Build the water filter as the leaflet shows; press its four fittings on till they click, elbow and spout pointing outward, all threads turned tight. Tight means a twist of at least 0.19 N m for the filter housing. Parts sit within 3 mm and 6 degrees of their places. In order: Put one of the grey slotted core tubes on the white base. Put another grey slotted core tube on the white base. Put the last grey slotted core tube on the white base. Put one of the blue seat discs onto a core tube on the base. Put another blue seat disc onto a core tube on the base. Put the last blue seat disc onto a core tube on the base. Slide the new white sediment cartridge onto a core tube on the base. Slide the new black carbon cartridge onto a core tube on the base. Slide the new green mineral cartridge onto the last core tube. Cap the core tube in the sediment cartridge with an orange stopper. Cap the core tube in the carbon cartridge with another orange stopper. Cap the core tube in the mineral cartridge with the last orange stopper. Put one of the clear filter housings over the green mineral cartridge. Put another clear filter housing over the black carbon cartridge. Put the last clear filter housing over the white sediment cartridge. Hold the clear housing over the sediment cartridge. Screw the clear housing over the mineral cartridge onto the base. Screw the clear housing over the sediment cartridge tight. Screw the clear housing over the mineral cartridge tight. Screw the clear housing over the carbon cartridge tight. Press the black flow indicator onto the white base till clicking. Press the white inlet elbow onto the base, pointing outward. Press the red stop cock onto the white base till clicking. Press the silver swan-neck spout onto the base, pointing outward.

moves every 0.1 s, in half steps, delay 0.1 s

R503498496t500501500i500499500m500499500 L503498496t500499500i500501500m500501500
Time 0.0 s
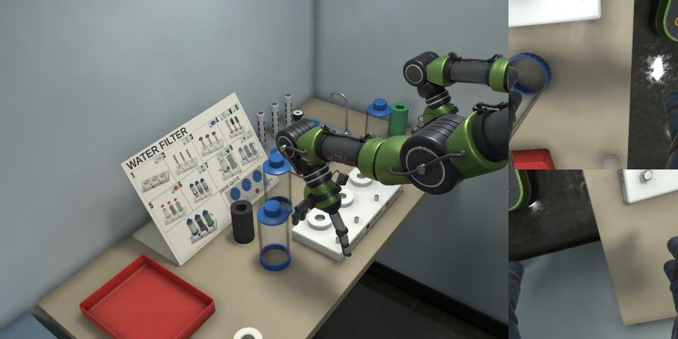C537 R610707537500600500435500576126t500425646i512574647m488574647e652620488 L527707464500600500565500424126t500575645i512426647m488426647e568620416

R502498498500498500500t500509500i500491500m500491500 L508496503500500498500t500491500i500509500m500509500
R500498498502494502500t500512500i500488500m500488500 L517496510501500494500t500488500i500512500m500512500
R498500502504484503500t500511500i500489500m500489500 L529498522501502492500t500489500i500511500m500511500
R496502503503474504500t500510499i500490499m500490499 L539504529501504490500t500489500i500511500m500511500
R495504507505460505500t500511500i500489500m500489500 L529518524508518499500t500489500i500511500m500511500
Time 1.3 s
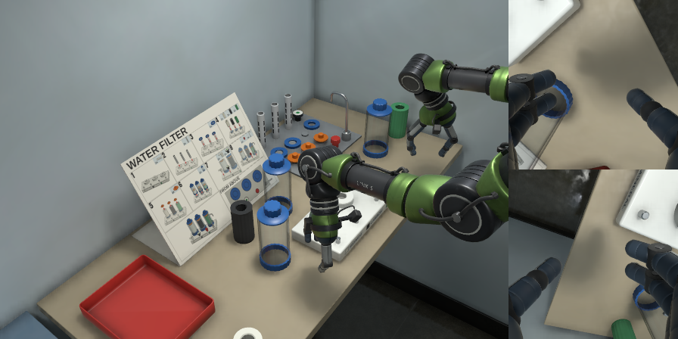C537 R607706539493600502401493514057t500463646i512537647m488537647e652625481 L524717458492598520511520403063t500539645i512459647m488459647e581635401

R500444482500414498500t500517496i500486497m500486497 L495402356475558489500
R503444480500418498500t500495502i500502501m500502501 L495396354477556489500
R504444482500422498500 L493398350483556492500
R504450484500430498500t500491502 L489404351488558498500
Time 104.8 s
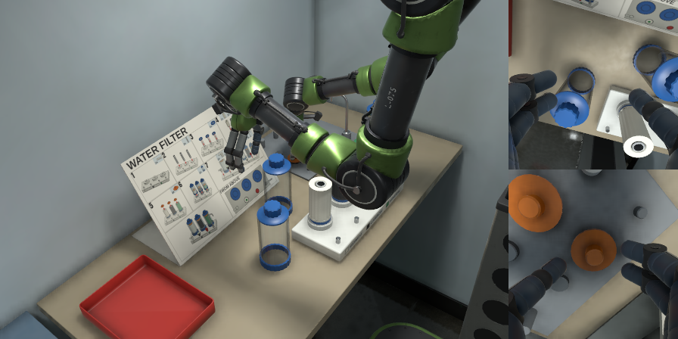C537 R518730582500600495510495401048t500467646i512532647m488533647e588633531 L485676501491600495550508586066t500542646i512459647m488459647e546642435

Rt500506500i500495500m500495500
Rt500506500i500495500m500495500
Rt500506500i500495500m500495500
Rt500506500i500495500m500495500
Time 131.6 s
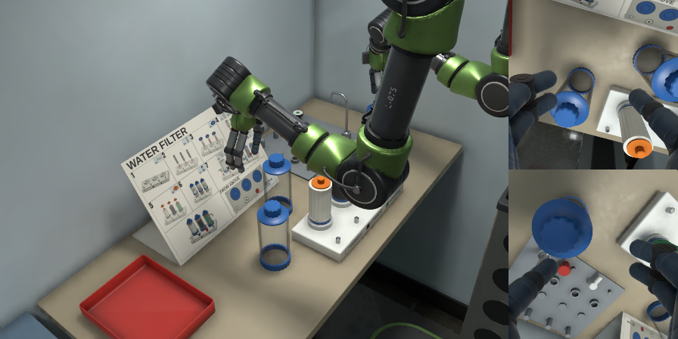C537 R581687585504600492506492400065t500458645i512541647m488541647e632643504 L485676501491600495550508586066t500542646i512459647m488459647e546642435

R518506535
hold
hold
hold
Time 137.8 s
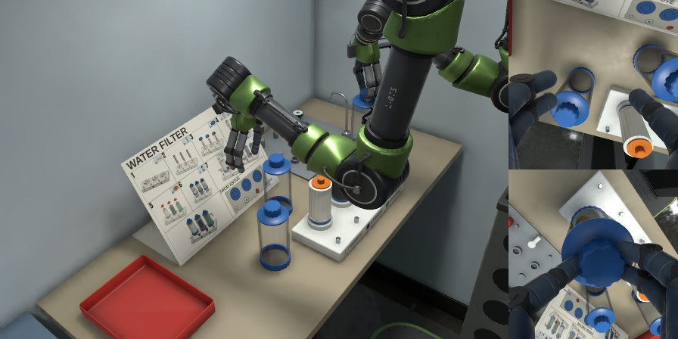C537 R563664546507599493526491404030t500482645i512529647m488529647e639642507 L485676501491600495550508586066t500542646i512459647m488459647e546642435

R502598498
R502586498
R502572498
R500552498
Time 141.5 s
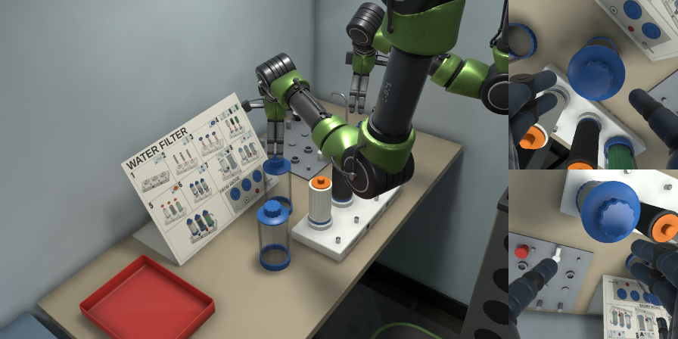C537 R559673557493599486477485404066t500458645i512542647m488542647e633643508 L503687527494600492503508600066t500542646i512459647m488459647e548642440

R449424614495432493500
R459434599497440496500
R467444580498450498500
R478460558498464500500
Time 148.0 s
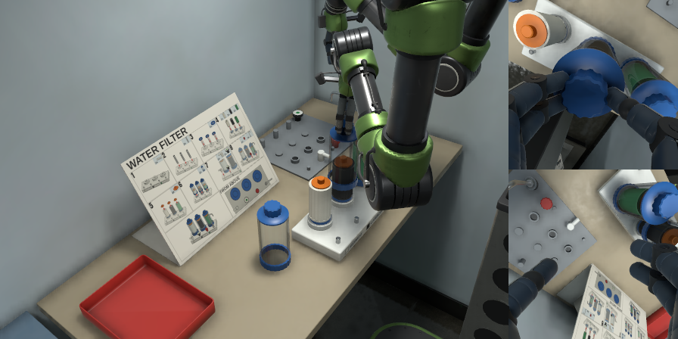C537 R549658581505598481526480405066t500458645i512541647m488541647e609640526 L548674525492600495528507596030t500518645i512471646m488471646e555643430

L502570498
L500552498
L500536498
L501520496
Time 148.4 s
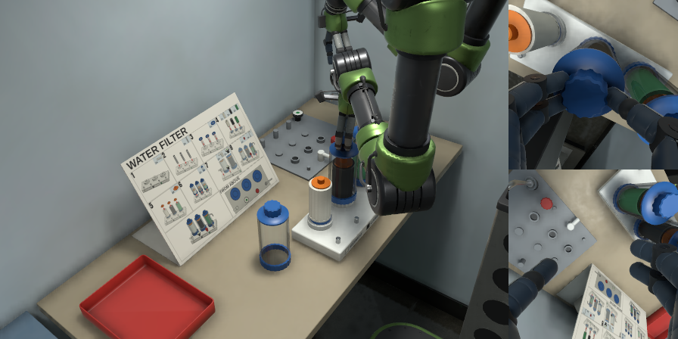C537 R549658581505598481526480405066t500458645i512541647m488541647e609640526 L548685525492600494528507596030t500518645i512471646m488471646e556643427

hold
hold
hold
L503504496500512500500
L503504496500526500500
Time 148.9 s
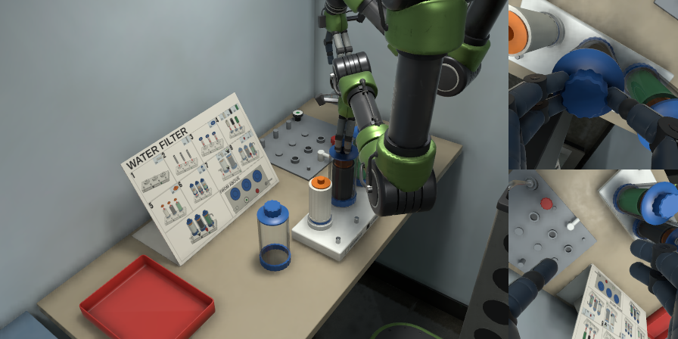C537 R549658581505598481526480405066t500458645i512541647m488541647e609640526 L548687525492600495529507596030t500518645i512471646m488471646e556643426

L505504495500554500500t500472486
L507504493500580500500
L507504491500602500500
L507504491500614498500
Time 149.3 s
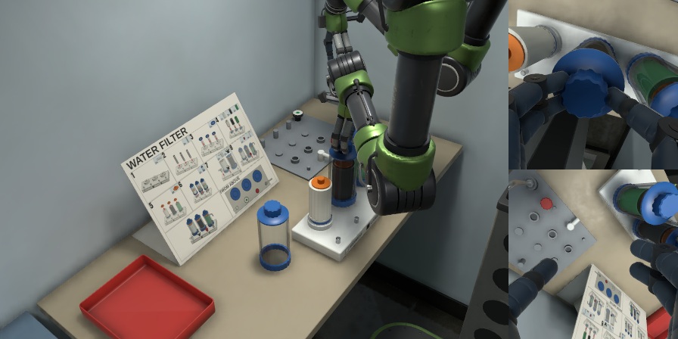C537 R549658581505598481526480405066t500458645i512541647m488541647e609640526 L548687525491600497554508584030t500518645i512471646m488471646e556643427

L506504489498622498500
L504504488498624498500
L504504488500622498500
L502504488500614498500
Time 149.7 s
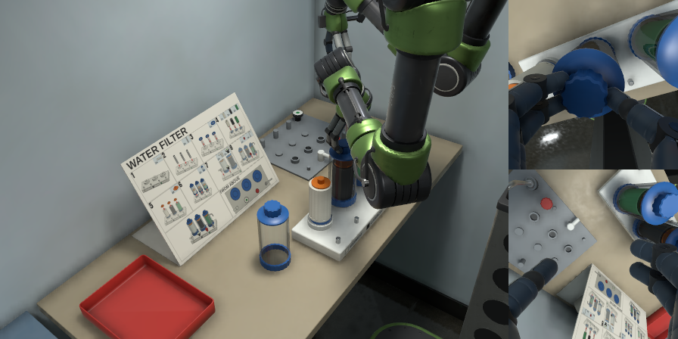C537 R549658581505598481526480405066t500458645i512541647m488541647e609640526 L549687524491600503593508535030t500518645i512471646m488471646e555643432

L501504490500594498500
L501504492498568498500
L501504494498542500500
hold
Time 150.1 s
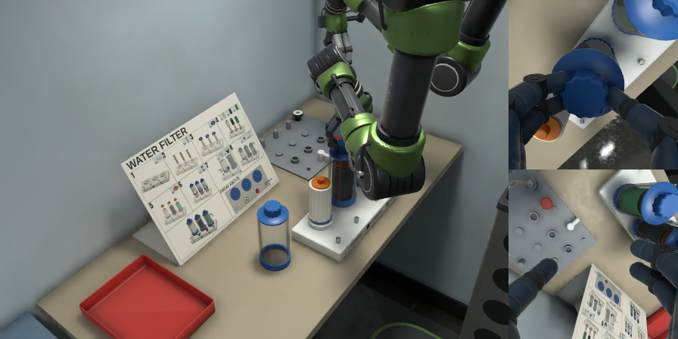C537 R549658581505598481526480405066t500458645i512541647m488541647e609640526 L549687523494600507599507488030t500518645i512471646m488471646e553642437

hold
hold
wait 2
Lt500485494i500514497m500514497
L501502496t500499500i500501500m500501500
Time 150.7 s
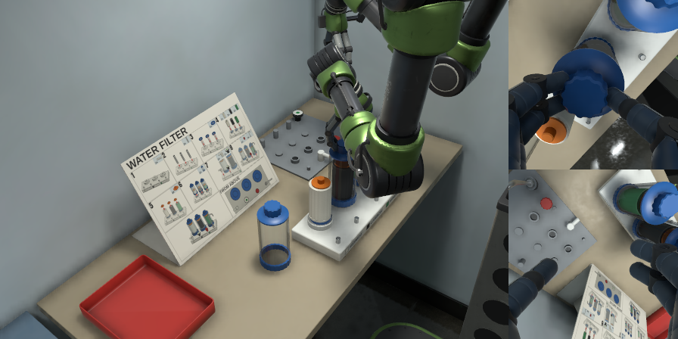C537 R549658581505598481526480405066t500458645i512541647m488541647e609640526 L549687523494600507598508482032t500519645i512469646m488469647e553642439

L501500496t500501500i500499500m500499500
L501496496t500503500i500498500m500498500
L501486496506500499500t500504500i500497500m500497500
L501472496514498500500t500513500i500492500m500493500
L497454496518482498500t500521500i500485500m500485500
L488442496519464496500i500489500m500489500
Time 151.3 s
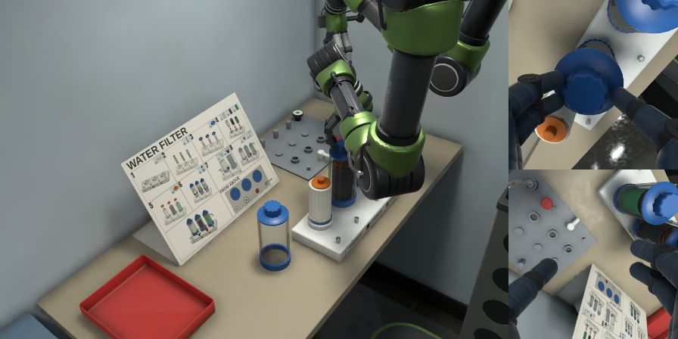C537 R549658582505598481526480405066t500458645i512541647m488541647e609640526 L549685523494599510598508483047t500528645i512464647m488464647e553642438

L466444498515440496500i500496500m500496500
L441454500507422495500i500503500m500502500
L405472504501416494500
L376490504495418495500
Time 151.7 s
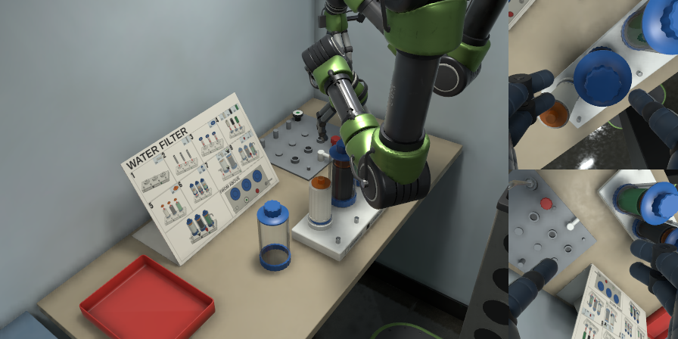C537 R549658581505598481526480405066t500458645i512541647m488541647e609640526 L543677523492599515599506514067t500542645i512458647m488457647e554643432

L352504505490424499500t500500501i500501500
L338516503488430500500
L330520502488432500500
L329520500490432499500
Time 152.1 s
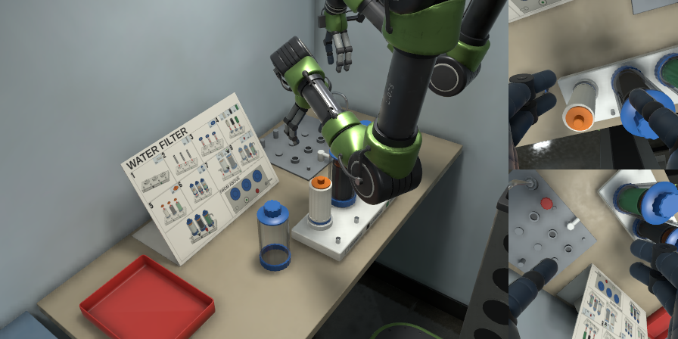C537 R549658581505598481526480405066t500458645i512541647m488541647e609640526 L521677524490599506585506552066t500542646i512459647m488458647e551643436

L333516500492432499500
L343514500494434499500
L363512498496440499500
L387508497498450500500
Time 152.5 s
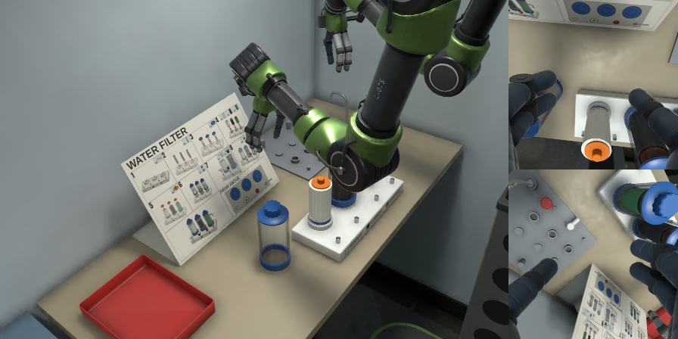C537 R549658581505598481526480405066t500458645i512541647m488541647e609640526 L495680525491600498561508579066t500542646i512459647m488458647e543641444

L420506498500464500500
L446504499500476500500
L470502498
hold
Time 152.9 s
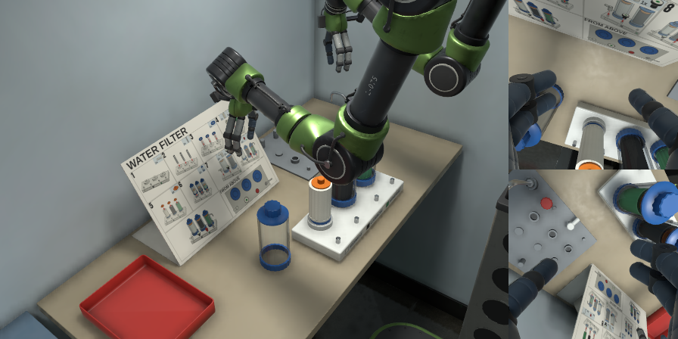C537 R549658581505598481526480405066t500458645i512541647m488541647e609640526 L482682524492600495544508589066t500542646i512459647m488458647e536639448

hold
hold
hold
B497501499
B490503498
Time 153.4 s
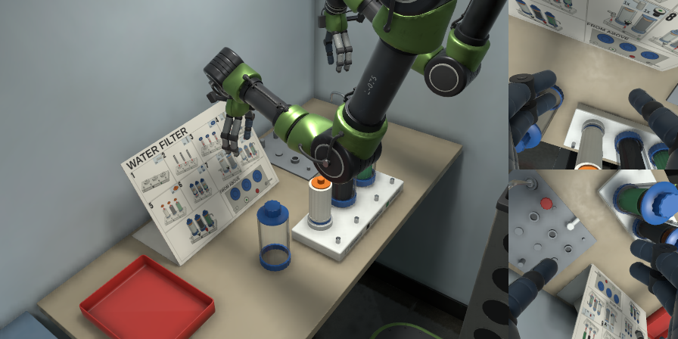C537 R549658581505598481526480405066t500458645i512541647m488541647e609640526 L481681524492600495543508590066t500542646i512459647m488458647e536638448

B479506495
B468510492
B458514489
B449516488
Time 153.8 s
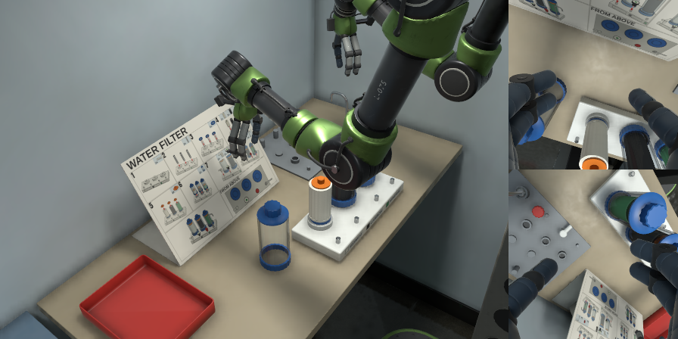C537 R556658575505598480524480405066t500458645i512541647m488541647e615641519 L487682519492600495544508589066t500542646i512459647m488458647e540638442

B443518486
B438520484
B435521483
B434521484
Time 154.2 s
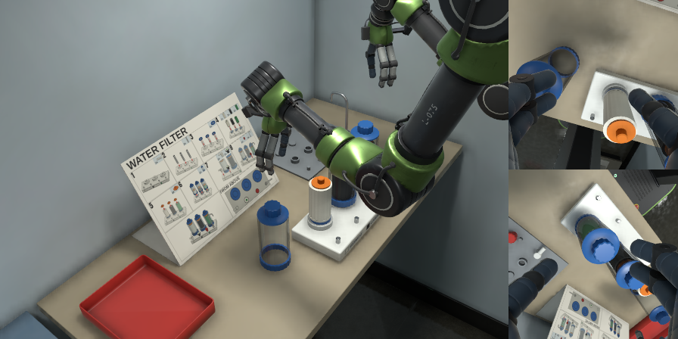C537 R576658554504598480520480404066t500458645i512541647m488541647e630641498 L504681501492600496548508587066t500542646i512459647m488458647e553638424

B436521484
B439520484
B443518486
B450515488
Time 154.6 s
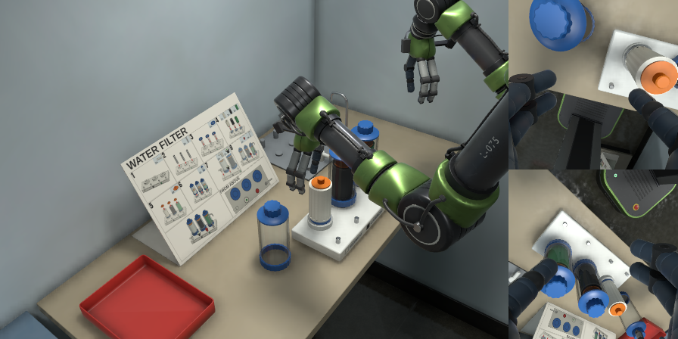C537 R595658532503598480516480403066t500458645i512541647m488541647e647640473 L521681482491600496552508585066t500542646i512459647m488458647e566638403

B459513490
B469510492
B480506495
B491502497
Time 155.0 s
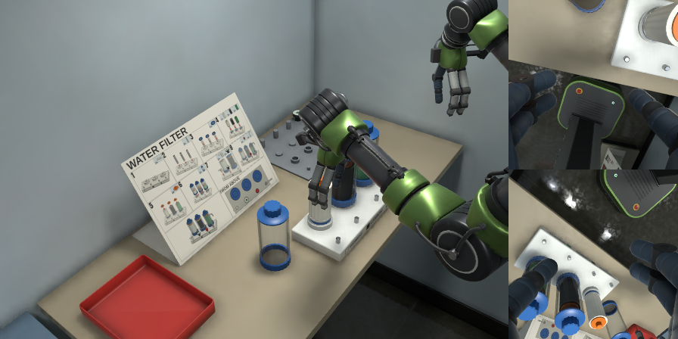C537 R606658517502598481513480403066t500458645i512541647m488541647e657640457 L531681470491600497554508584066t500542646i512459647m488458647e574638389

hold
hold
hold
hold
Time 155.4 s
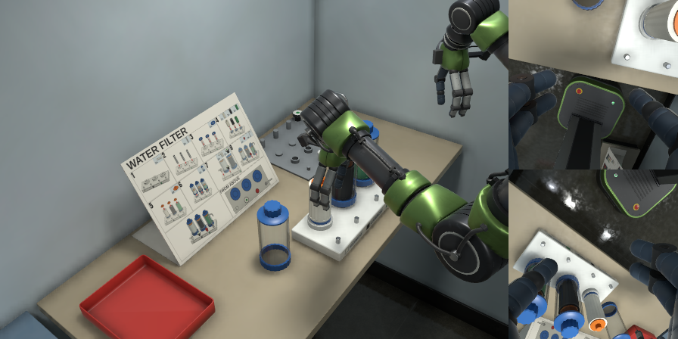C537 R607658518502598480513480403066t500458645i512541647m488541647e659640454 L532682471492600496555508583066t500542646i512459647m488458647e576638387

hold
hold
hold
hold
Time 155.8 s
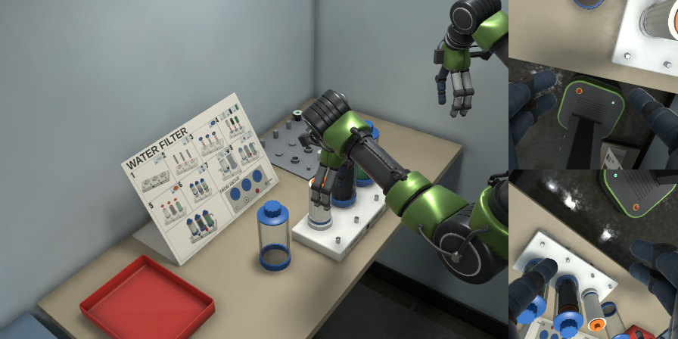C537 R607658517502598480513480403066t500458645i512541647m488541647e659640454 L532681470491600496555508583066t500542646i512459647m488458647e576638387

hold
L490502503500492500500
L475504507500482500500
L444510515500460500500
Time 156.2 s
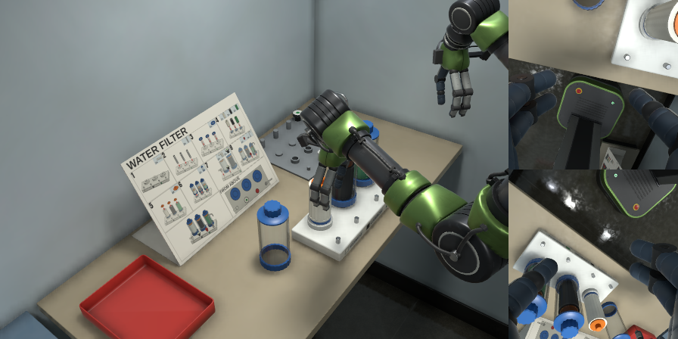C537 R607658517502598480513480403066t500458645i512541647m488541647e659640454 L531682471492600496553508584066t500542646i512459647m488458647e576638387

L414514525500442500500
L387520534500424500500
L372524540500416502500
L376522536500418502500
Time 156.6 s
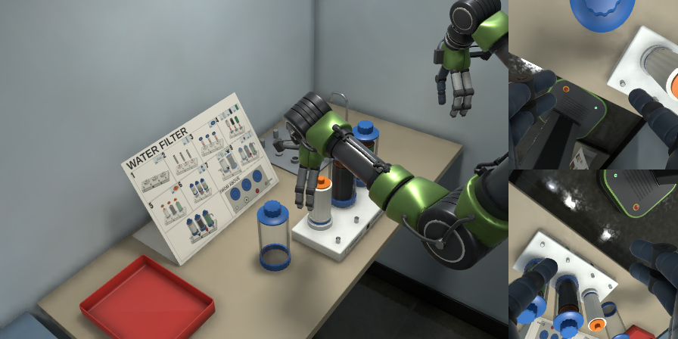C537 R607658517502598480513480403066t500458645i512541647m488541647e659640454 L518684474494600493525508596066t500542646i512459647m488458647e571636392

L393518530502430502500
L422512522502448502500
L448506513502464502500
L473502507
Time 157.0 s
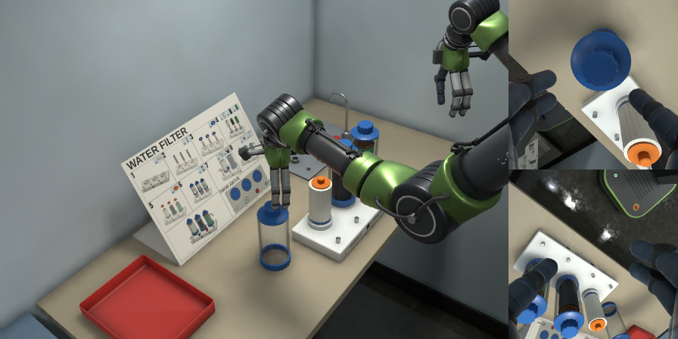C537 R607658517502598480513480403066t500458645i512541647m488541647e659640454 L502688480497600491489509599066t500542646i512459647m488458647e562630400

L488500502502490502500
hold
hold
hold
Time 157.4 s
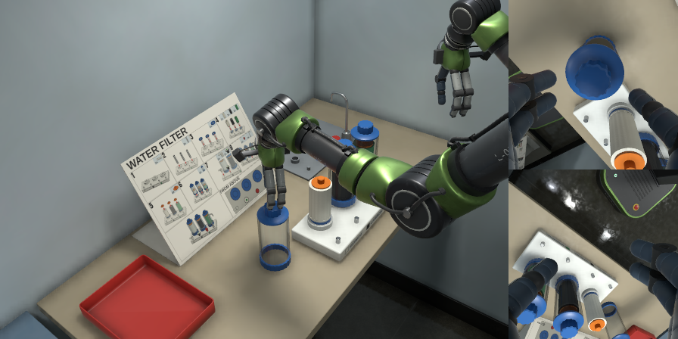C537 R607658517502598480513480403066t500458645i512541647m488541647e659640454 L499688480496600491482508598066t500542646i512459647m488458647e560628401

hold
L502514498t500496500i500504500m500504500
L503528496t500495500i500505500m500505500
L503544496i500505500m500505500
L503550496t500495500i500505500m500505500
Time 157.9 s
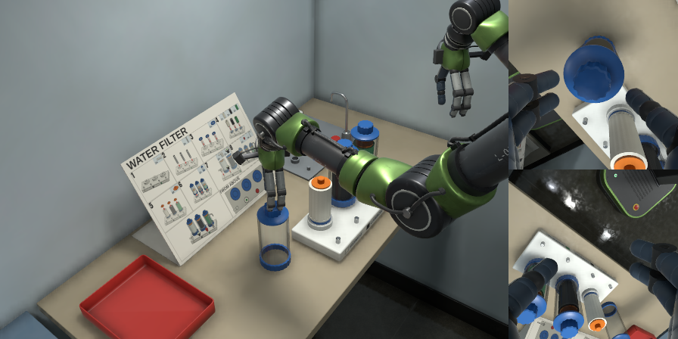C537 R607658517502598480513480403066t500458645i512541647m488541647e659640454 L499691480496600491482508598059t500538646i512462647m488462647e560628401

L502546498t500495500i500505500m500505500
L502534498t500495500i500505500m500505500
L502520498t500494500i500505500m500505500
Lt500494500i500505500m500506500
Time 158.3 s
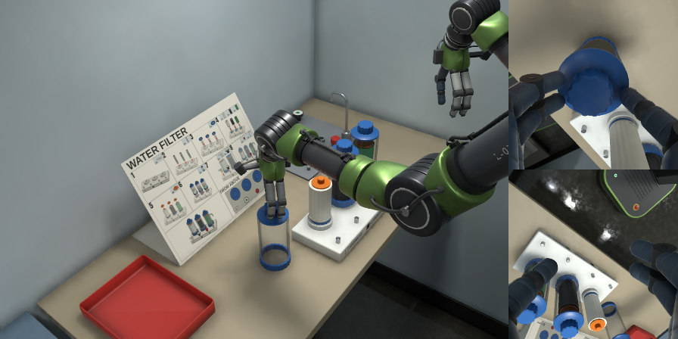C537 R607658517502598480513480403066t500458645i512541647m488541647e659640454 L499697480496600491482508598048t500533646i512468647m488467647e560628402

Lt500494500i500505500m500506500
Lt500494500i500505500m500506500
Lt500494500i500505500m500501500
Lt500493499i500500499
Lt500493499i500500499m500500499
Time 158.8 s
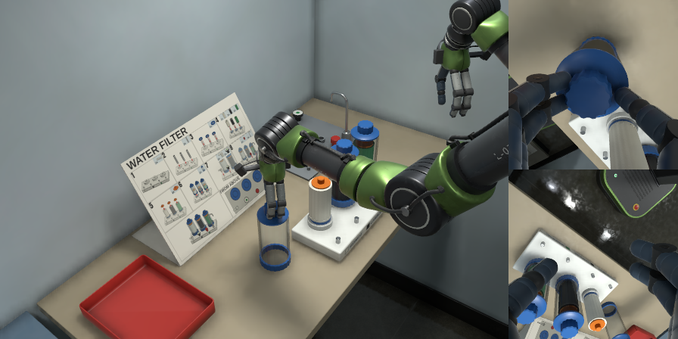C537 R607658517502598480513480403066t500458645i512541647m488541647e659640454 L499698480496600492482508598039t500529646i512472647m488472647e560628402

Lt500493499
Lt500493499i500501500
Li500501500
Lt500493500i500501500m500501500
hold
Lt500493499
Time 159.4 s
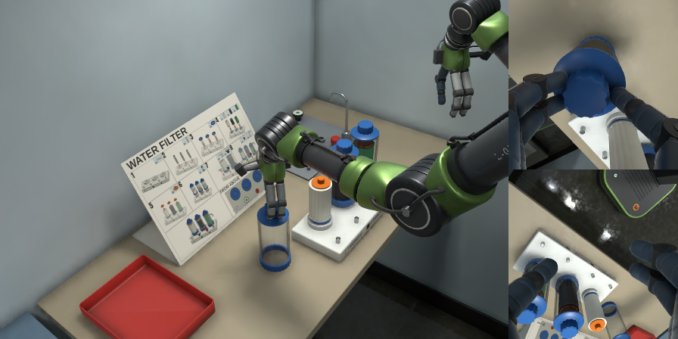C537 R607658517502598480513480403066t500458645i512541647m488541647e659640454 L499698481496600492482507598038t500524646i512469647m488469647e560628402

Lt500492499
L503502496i500501499
L501490496t500492499
L501474494t500492499m500502499
L501448496t500492499i500501500m500502499
L504418501t500493497i500505499m500506498
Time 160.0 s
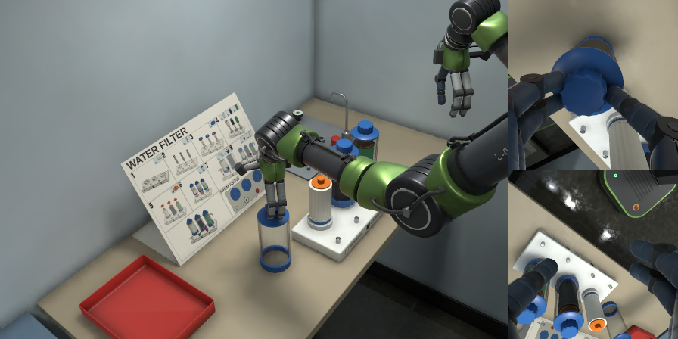C537 R607658517502598480513480403066t500458645i512541647m488541647e659641454 L499697480496600492482507598034t500519647i512467647m488468647e560628402

L515390510t500482491i500515497m500517496
L530368520500502500500t500472484i500525493m500526492
L548354533500504500500t500470482i500528491m500528491
L563348543500508500500t500471484
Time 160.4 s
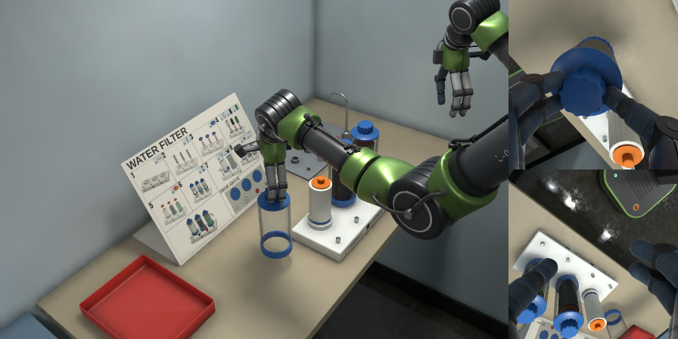C537 R607658517502598480513480403066t500458645i512541647m488541647e659640454 L501683481496600492483507598031t500516645i512467647m488468647e561629401

L574344550498508500500m500528491
L582348555498508500500t500472485
L588366564498508498500
L594394571500508498500
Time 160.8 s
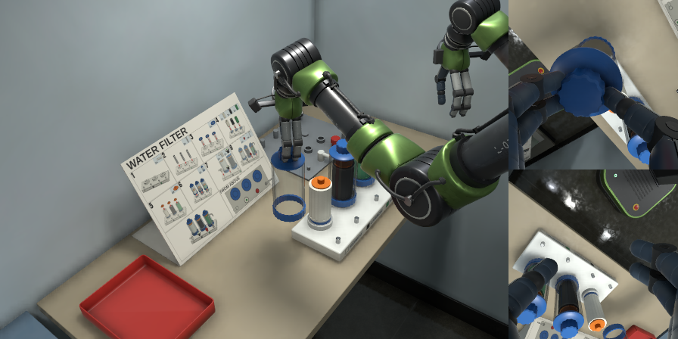C537 R607658517502598480513480403066t500458645i512541647m488541647e659640454 L511659489495600492486508599030t500515645i512468646m488468647e563627407

L591436572
L582472567
L562498552
L542510534500502500500
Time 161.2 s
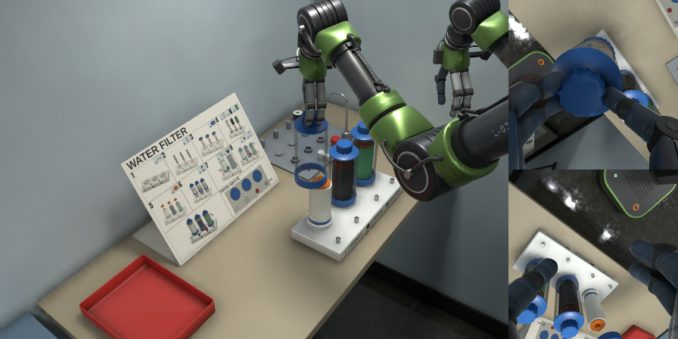C537 R607658517502598480513480403066t500458645i512541647m488541647e659640454 L525647500496600492490508599030t500515645i512468646m488468647e566622415

L524508517
R501498496
hold
hold
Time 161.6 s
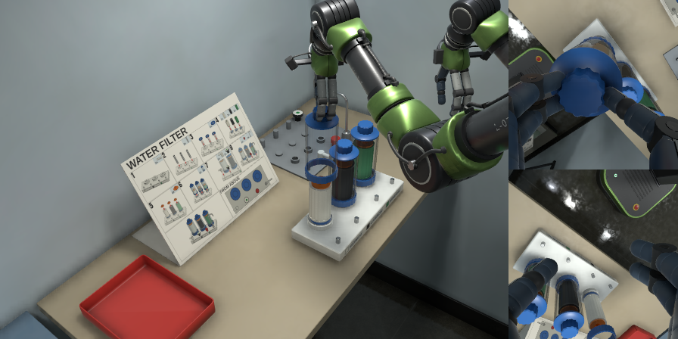C537 R607658517502598480513480403066t500458645i512541647m488541647e659640454 L530648505496600492491508599030t500515645i512468646m488468647e568621418

hold
L500498498
hold
L500506500
L500514502498500502500
L500522502
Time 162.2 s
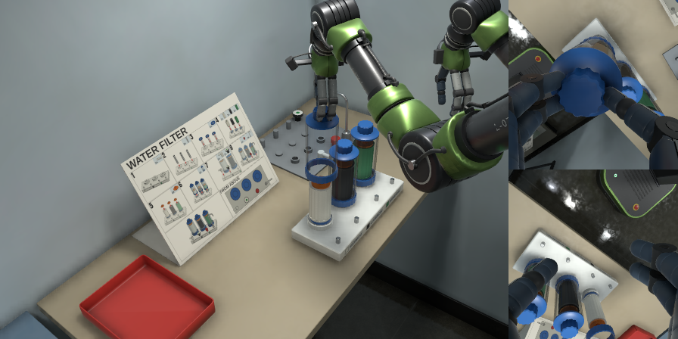C537 R607658517502598480513480403066t500458645i512541647m488541647e659641454 L530649505496600492491508599030t500515645i512468646m488468647e568621418

L500526500
L500534500
L502548498t500473486
L503566496
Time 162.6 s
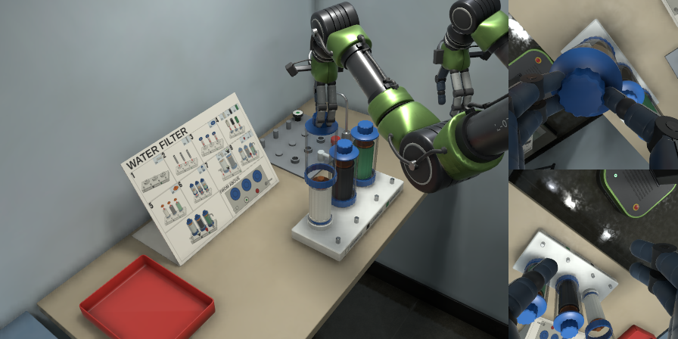C537 R607658517502598480513480403066t500458645i512541647m488541647e659641454 L530654505495599491491509599030t500515645i512468646m488468647e568622417

L503580496
L501592496
L501596496
L501598496
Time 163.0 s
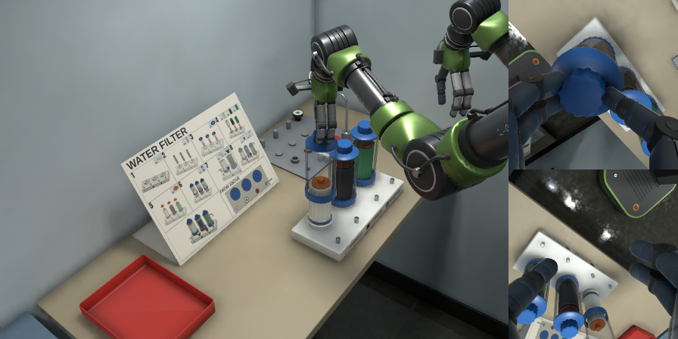C537 R607658517502598480513480403066t500458645i512541647m488541647e659641454 L530666505495599490491509599030t500515645i512468646m488468646e569623415

L501594496
L503584496
L503570496
L502552498
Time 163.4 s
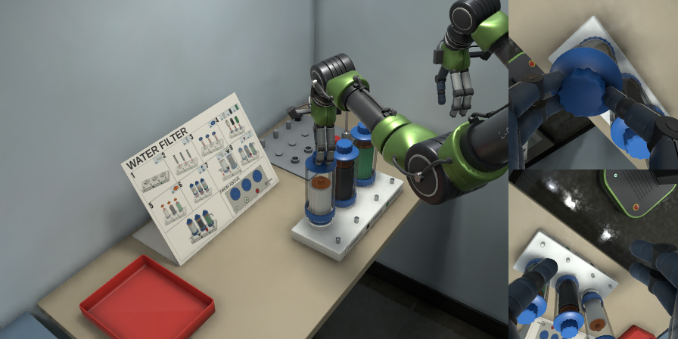C537 R607658517502598480513480403066t500458645i512541647m488541647e659641454 L530681505495599490491509599030t500515645i512468646m488468646e570625414

L500536498
hold
L501508496
L500502498
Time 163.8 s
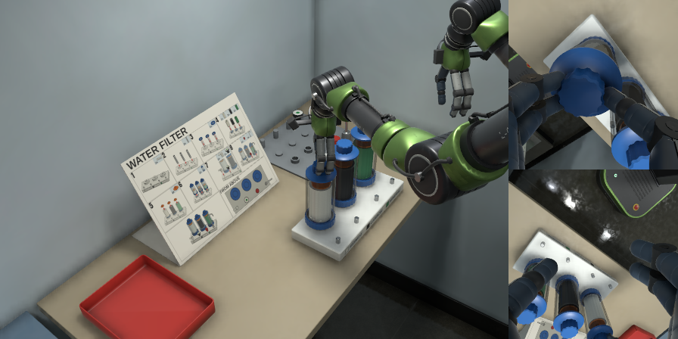C537 R607658517502598480513480403066t500458645i512541647m488541647e659640454 L530687505495599491491509599030t500515645i512468646m488468646e570625414

L500502498
hold
hold
L502502498500512500500
L502502498500526500500
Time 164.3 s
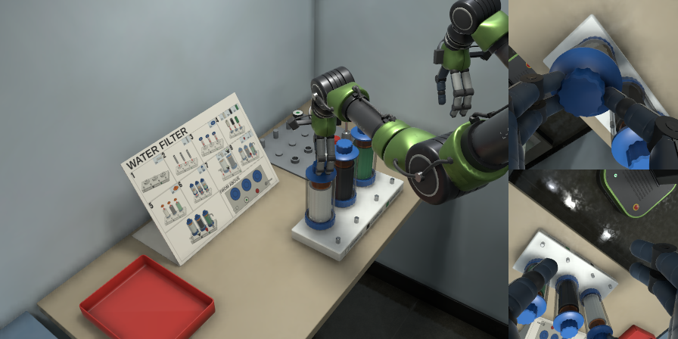C537 R607658517502598480513480403066t500458645i512541647m488541647e659640454 L530687505495599491491509599030t500515645i512468646m488468646e570625414

L506502497500556500500
L509502495500582500500
L511502493500604500500
L511502491500618500500
